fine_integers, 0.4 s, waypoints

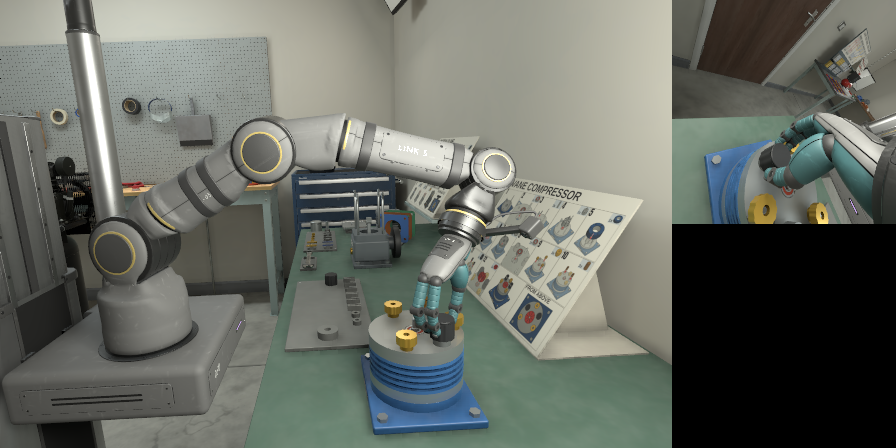R 508 -120 130, 0 0 -100, -83 -56 0, 30, tips 11 17 104, 20 59 105, 5 59 106. Base. Camera 363 -605 368, 2 98 -20, 100 -3 -4
50810,-12027,12967,-27743,14696,56,2968,1137,1705,10449,2017,5937,10542,515,5930,10592,0,0,0

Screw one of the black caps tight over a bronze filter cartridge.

50801,-11950,12989,-31070,3849,13,4135,1243,1214,10447,2012,6577,10541,515,6640,10494,17,9,-1
